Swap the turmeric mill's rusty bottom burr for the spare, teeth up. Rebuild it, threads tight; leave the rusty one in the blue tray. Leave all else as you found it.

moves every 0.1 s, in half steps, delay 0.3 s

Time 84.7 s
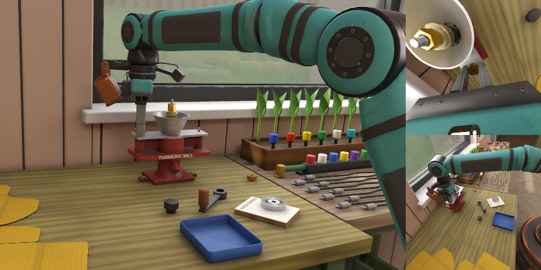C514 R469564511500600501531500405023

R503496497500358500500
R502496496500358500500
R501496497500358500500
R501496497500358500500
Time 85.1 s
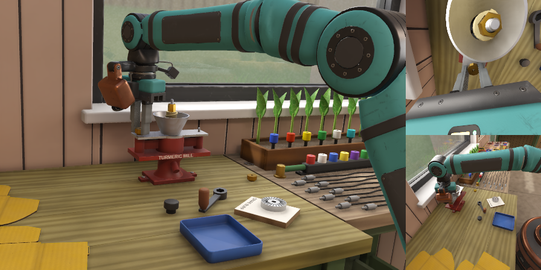C514 R469564511500600500588500453023

R502496496500364500500
R502496496500400500500
R503498497500440500500
hold
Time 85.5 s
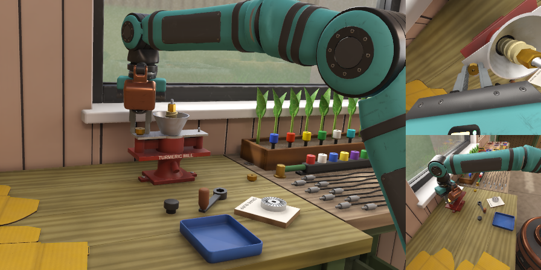C514 R469564512500600500597500526023

hold
hold
hold
R502498497500502500512
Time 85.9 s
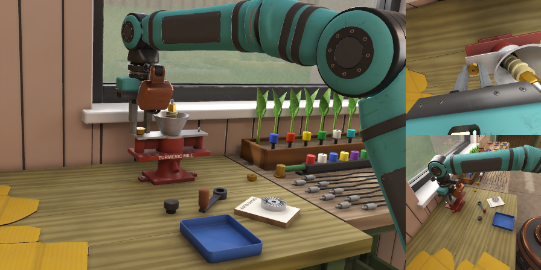C514 R469564511500600500586500551023

hold
hold
hold
R503496499500526500500
R503496499500570500500
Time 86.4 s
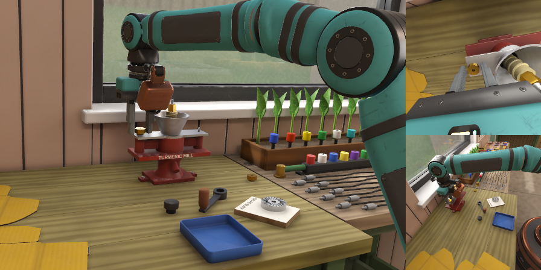C514 R469565511500600500586500550035

R503496499500614500500
R503496499500642500500
R502496499500652500500
R502496498500654500500
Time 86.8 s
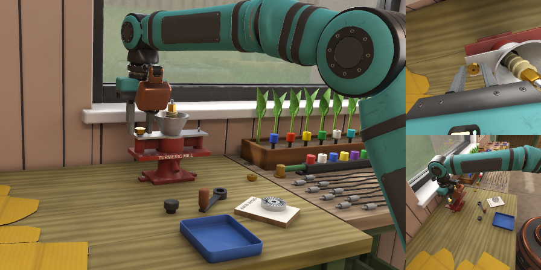C514 R469564511500600500594500534035

R502496500500656500500
R502496499500656500500
R503496498501656502500
R504496499501656501500
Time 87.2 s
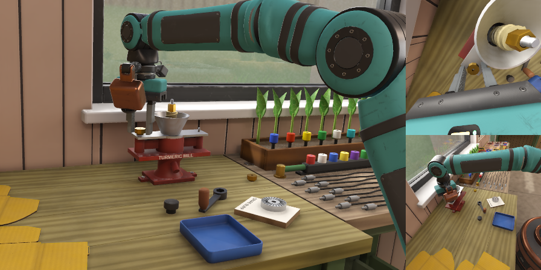C514 R469564511500600500590500456035

R504496498502656501500
R503496499500656500500
R502498500500656500500
R502498500500656500500
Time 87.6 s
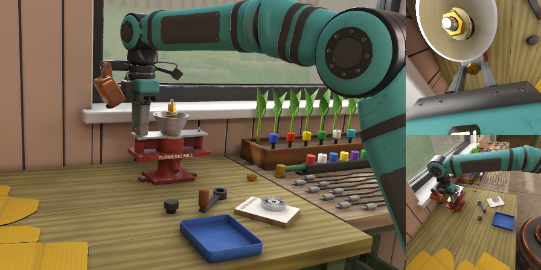C514 R469564511500600500527500404035

R502498500500656500500
R504496498500656500500
R503496498500656500500
R503496497500656500500
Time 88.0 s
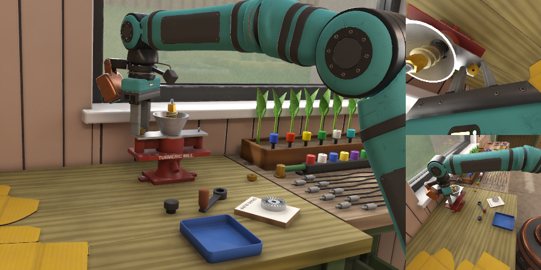C514 R469564511500600500447500415035

R501496498500632500500
R502496499502586501500
hold
R502496500502514500500
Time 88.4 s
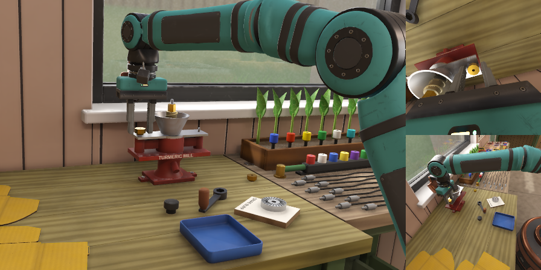C514 R469564511500600499401500483035

hold
R502498500
hold
R504498498500500500465
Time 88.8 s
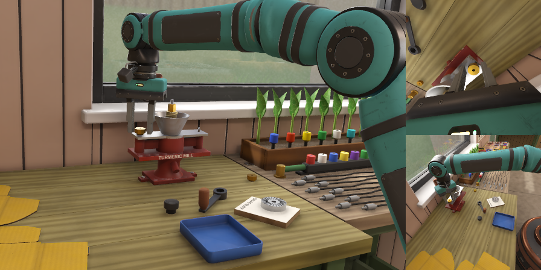C514 R469564511500600500401500510035

hold
hold
hold
R502496500500492500500
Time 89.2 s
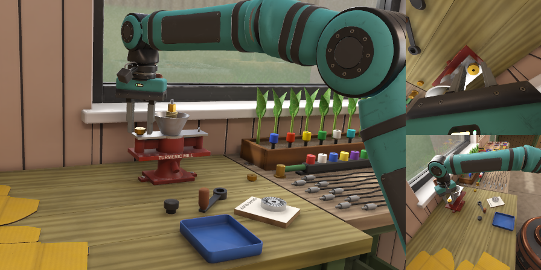C514 R469564511500600500401500511025

R502496500500454500500
R502496500500408500500
R502496498500370500500
R502494498500352500500
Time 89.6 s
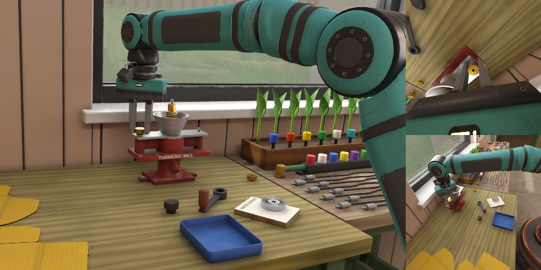C514 R469564511500600500400500506023

R502494499500346500500
R503494499500344500500
R503494500500344500500
R502494499500344500500
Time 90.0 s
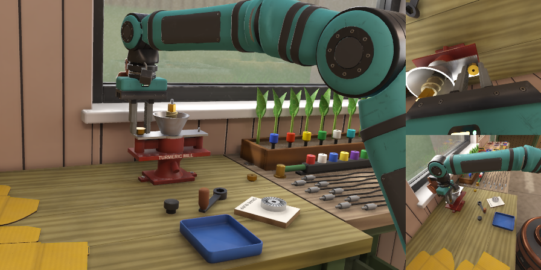C514 R469564511500600500421500438023

R502494499500344500500
R502494499500344500500
R502492498500344500500
R502492498500344500500
